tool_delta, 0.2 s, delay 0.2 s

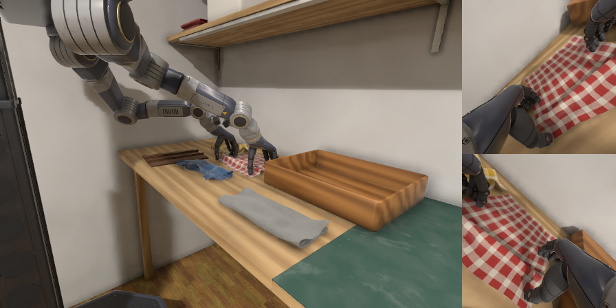R 108 295 867, 0 100 0, 75 0 66, 78, tips 15 1 124, 21 92 125, 5 96 125, -13 92 121, -27 92 108. L -19 295 1036, 0 100 0, -87 0 -49, 70, tips 15 -6 124, 21 -88 125, 3 -93 125, -13 -88 122, -27 -90 109. Base. Camera 1070, 0 27 96, 100 -1 0

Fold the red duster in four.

R501497503501500500504t500498500i500502500m499502500r500502500l500503498 L500503502499500500506t500503500i500498500m500496501r500497500l500497499 B500500500
